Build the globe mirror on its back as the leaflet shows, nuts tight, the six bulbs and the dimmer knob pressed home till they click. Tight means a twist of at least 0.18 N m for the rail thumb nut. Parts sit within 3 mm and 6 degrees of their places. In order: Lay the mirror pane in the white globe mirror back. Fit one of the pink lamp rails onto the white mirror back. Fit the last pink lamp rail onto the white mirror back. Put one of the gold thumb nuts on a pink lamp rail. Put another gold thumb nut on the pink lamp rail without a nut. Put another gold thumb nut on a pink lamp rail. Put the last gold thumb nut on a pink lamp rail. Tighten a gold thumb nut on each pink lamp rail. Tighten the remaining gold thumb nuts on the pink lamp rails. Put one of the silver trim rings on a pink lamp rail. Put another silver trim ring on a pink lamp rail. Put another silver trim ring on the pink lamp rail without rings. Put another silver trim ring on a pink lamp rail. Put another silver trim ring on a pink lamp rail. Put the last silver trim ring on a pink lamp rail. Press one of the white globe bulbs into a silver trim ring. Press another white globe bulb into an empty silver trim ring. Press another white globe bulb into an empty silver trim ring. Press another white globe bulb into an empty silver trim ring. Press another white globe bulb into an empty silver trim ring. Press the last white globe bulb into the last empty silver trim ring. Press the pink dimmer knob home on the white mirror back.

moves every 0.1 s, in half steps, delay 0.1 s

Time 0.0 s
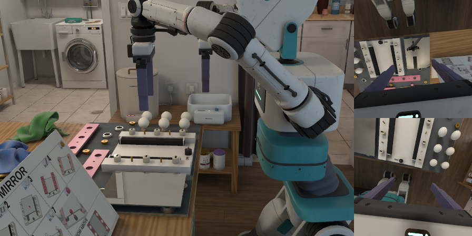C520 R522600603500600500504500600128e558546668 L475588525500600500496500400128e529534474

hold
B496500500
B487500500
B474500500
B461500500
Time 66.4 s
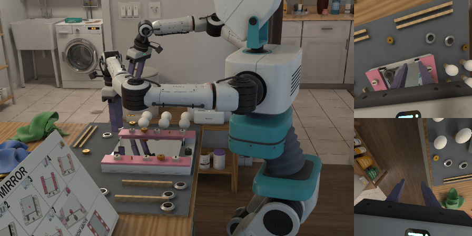C520 R444621691472595516452500412056e538555685 L437641603501600500513500599038e467586535

L444506473499414502500e501492498
L440504472499414502500e500492507
L433504468501418503500e499498509
L431514467499444502500
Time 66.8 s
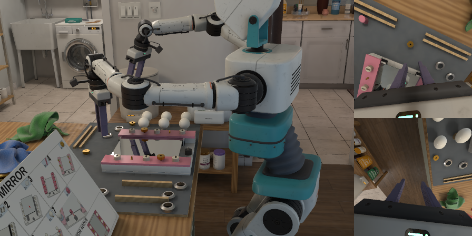C520 R444621691471595516452500412056e538554685 L424642597500600500449500586038e467585536

L436520468499472502500
L458526481500490500500
L480524491
L492518498
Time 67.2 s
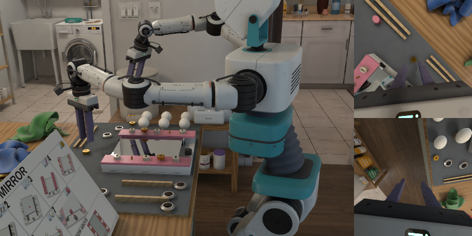C520 R444621691472595516452500412056e538554685 L412646590501600500427500568038e467586540

L498510499
hold
L500502500
hold
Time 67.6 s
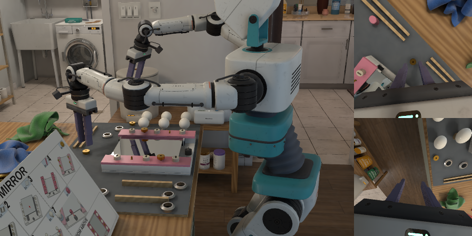C520 R444621691472595516452500412056e538554685 L411648590500600500427500569038e467587541

hold
L498512499
L498526499
L498540499
L498542499
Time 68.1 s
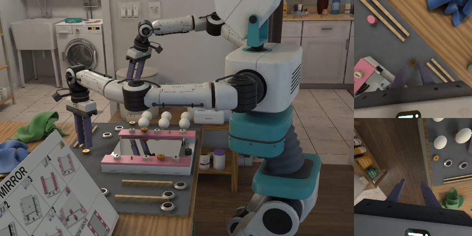C520 R444621691472595516452500412056e538554685 L410651590500600500427500569038e467589541

L500532500
L500518500499500502482
hold
hold
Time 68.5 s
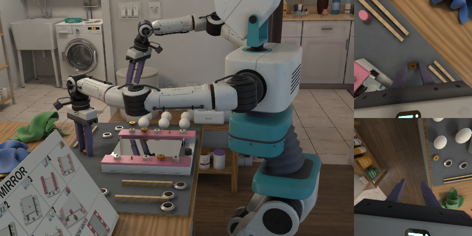C520 R444621691472595516452500412056e538554685 L410658590500600500427500569038e467592541

hold
L500500500
L500500500500500500493
L500498500500500500493
L500484500500500500504
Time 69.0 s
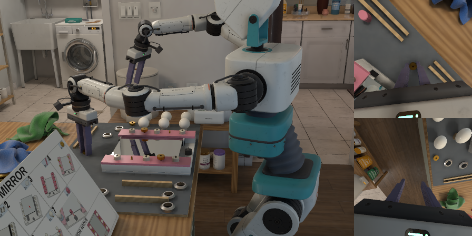C520 R444621691472595516452500412056e538554685 L410658589500600500427500569025e467592540

L504468498502496501500
L522454485500484500500
L539448472501466498500e498478435
L547458467501440498500
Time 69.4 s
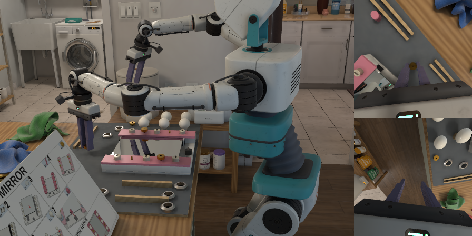C520 R444621691472595516452500412056e538554685 L413651587499600500421499562025e467590536

L550474464501418498500
L548482468501410498500
L547486467499408497500
L546488469499406497500e509494452
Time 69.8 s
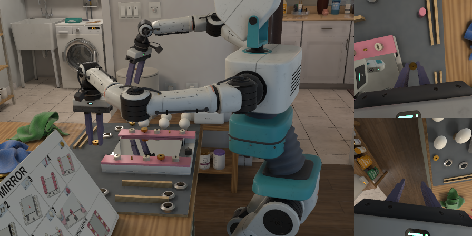C520 R444621691472595516452500412056e538555685 L424645580499600500400499506025e468588521

L546488469501406498500
L544486468501408498500
L544486468499408497500
L545486470499406497500
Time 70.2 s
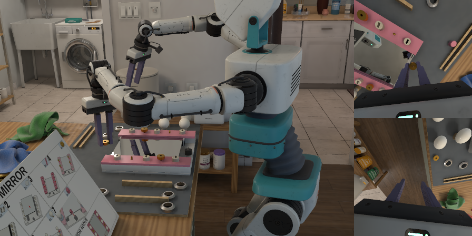C520 R444621691472595516452500412056e538555685 L434642573499600500420499440025e471588510

L545486470501406498500
L544486468501408498500e518494457
L544486468501408498500e519490458
L549486466501408498500e523494456
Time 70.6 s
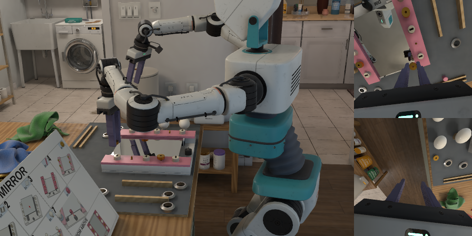C520 R444621691472595516452500412056e538555685 L443639566499600500479500402025e475588501

L554488462501414498500e527498453
L554502462499442497500e529502454
L548518465499470497500e528504459
L530530480
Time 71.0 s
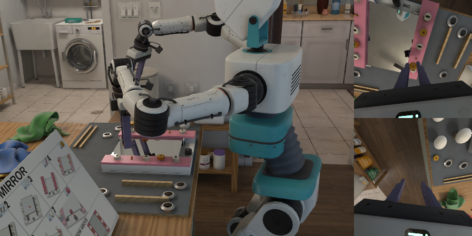C520 R444621691472595516452500412056e538554685 L455638558499600500530500405025e481587491

L511532493
L501522498500500500500
L500512500
hold
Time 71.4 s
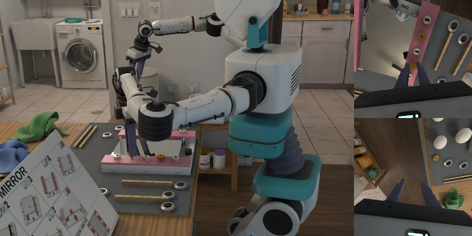C520 R444621691472595516452500412056e538554685 L458644556500600500533500406025e484589487

hold
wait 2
L497502501
L497506501
L499510502
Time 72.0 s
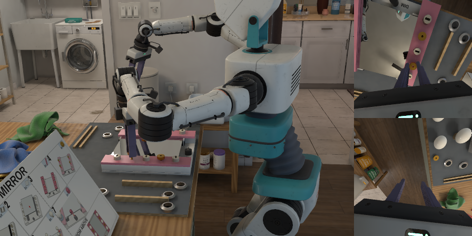C520 R444621691472595516452500412056e538554685 L457645556500600500533500406025e484589487

L500512500
L500512500
L500510500500508500500
L500508500500544500500
